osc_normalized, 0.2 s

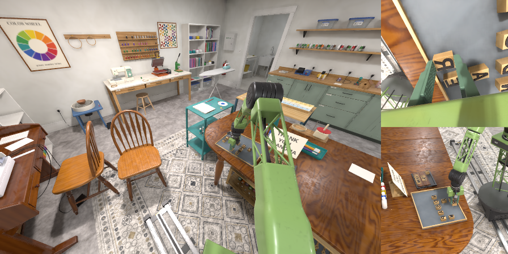R 923 189 33, 1 0 -100, 89 -45 1, 35. Base. Camera 21 228 878, 75 31 -59, 38 -93 0

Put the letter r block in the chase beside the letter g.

[-0.016, -0.084, 0.117, 0.000, 0.000, 0.000, 0.58, 0.000, 0.000, 0.000]
